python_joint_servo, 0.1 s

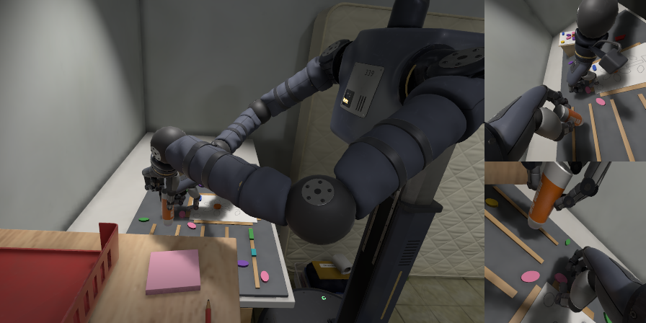R joints 42 33 -75 94 16 -62 68, 540 -115 21, 0 1 -100, 100 4 0, 14, tips 17 26 106, 17 67 108, 6 43 74, -10 40 66, -22 39 59. L joints 57 22 -66 78 75 -59 -29, 570 3 133, 0 0 -100, -29 96 0, 22, tips 16 -30 124, 23 -67 125, 6 -67 125, -10 -43 56, -22 -42 51. Torso joints 750. Base. Camera 509 637 531, -17 -90 -40, -98 15 9
right.servo_j([0.736, 0.574, -1.303, 1.639, 0.274, -1.086, 1.186])
right.gripper.move(0.014)
right.move_thumb(0.017, 0.026, 0.106)
right.move_index(0.017, 0.067, 0.108)
right.move_middle(0.006, 0.043, 0.074)
right.move_ring(-0.010, 0.040, 0.066)
right.move_little(-0.022, 0.039, 0.059)
left.servo_j([0.993, 0.379, -1.157, 1.355, 1.311, -1.026, -0.505])
left.gripper.move(0.022)
left.move_thumb(0.016, -0.030, 0.124)
left.move_index(0.023, -0.067, 0.125)
left.move_middle(0.006, -0.067, 0.125)
left.move_ring(-0.010, -0.043, 0.056)
left.move_little(-0.022, -0.042, 0.051)
torso.move(0.750)
base.move(0.000, 0.000, 0.000)

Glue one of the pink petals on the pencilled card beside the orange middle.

right.servo_j([0.729, 0.570, -1.311, 1.618, 0.263, -1.063, 1.190])
right.move_thumb(0.017, 0.025, 0.107)
right.move_middle(0.006, 0.044, 0.074)
right.move_little(-0.021, 0.039, 0.059)
left.servo_j([0.994, 0.380, -1.157, 1.357, 1.311, -1.026, -0.504])
left.gripper.move(0.007)
left.move_thumb(0.018, -0.057, 0.114)
left.move_index(0.021, -0.053, 0.121)
left.move_middle(0.006, -0.055, 0.120)
left.move_ring(-0.010, -0.043, 0.055)
left.move_little(-0.021, -0.042, 0.051)
